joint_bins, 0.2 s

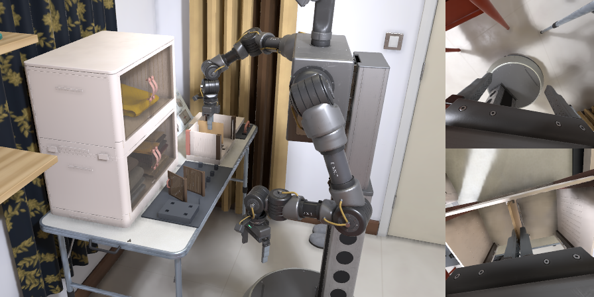R joints 84 53 -119 77 -56 4 -56, 507 -503 131, 0 0 -100, -14 -99 0, 4. L joints -29 9 -17 118 2 -88 58, 209 210 -10, 0 -1 -100, 65 -76 1, 110. Torso joints 799. Base. Camera 122 1481 1006, 14 -89 -44, -99 -17 2

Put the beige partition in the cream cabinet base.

122 126 128 123 133 128 127 0 128 128 128 128 128 128 128 255 128 128 128 128
